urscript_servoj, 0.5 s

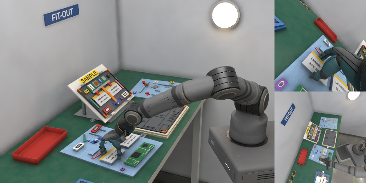R joints -47 55 -59 98 44 25 15, 573 -28 23, -2 2 -100, 78 -62 -2, 52, tips 13 7 105, 18 71 105, 3 71 105. Torso joints 495. Base. Camera 618 1064 764, -12 -90 -41, -99 15 -3
servoj([-0.8263, 0.9564, -1.0279, 1.7187, 0.7703, 0.4331, 0.2640])
rq_move(91)
set_thumb([0.013, 0.007, 0.105])
set_index([0.018, 0.071, 0.105])
set_middle([0.003, 0.071, 0.105])
set_torso([0.495])
set_base([0.000, 0.000, 0.0000])

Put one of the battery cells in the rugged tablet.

servoj([-0.8359, 0.8742, -1.0655, 1.7736, 0.7395, 0.4417, 0.2187])
rq_move(138)
set_thumb([0.014, 0.017, 0.105])
set_index([0.018, 0.064, 0.104])
set_middle([0.003, 0.065, 0.104])
set_base([0.000, 0.000, 0.0001])
